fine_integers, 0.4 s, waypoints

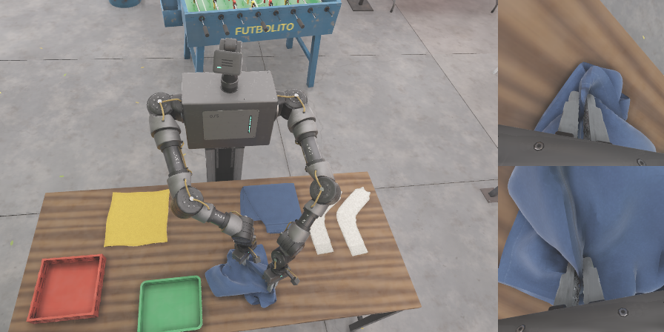R 532 41 836, 19 6 -98, 68 -73 9, 8. L 660 138 842, 36 -17 -92, 37 -88 30, 8. Base. Camera 978 -104 2239, -56 13 -82, 12 99 8
53212,4053,83553,28925,11437,3061,753,66043,13788,84231,27873,6252,4627,810,0,0,0

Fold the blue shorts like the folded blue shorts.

53081,4010,88038,28899,11427,3021,495,65953,13844,88772,28331,7416,4599,811,38,0,4
